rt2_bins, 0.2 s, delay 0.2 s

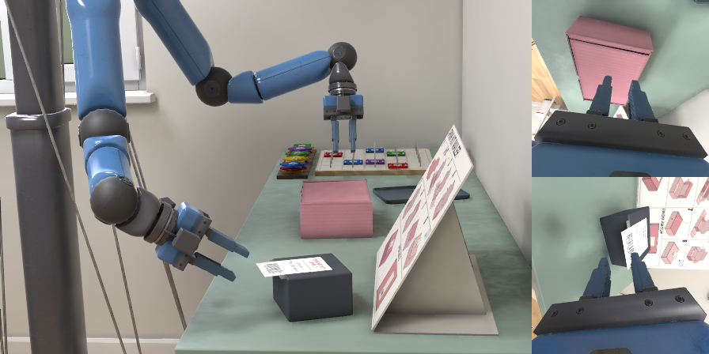R 375 -564 93, 81 22 -54, 52 15 84, 34. L 574 115 164, 0 -38 -93, 100 0 0, 29. Base. Camera 531 -1939 517, -7 98 -20, 100 6 -4

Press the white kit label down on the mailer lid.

0 141 132 125 128 128 128 162 128 128 128 128 128 128 177 128 128 128
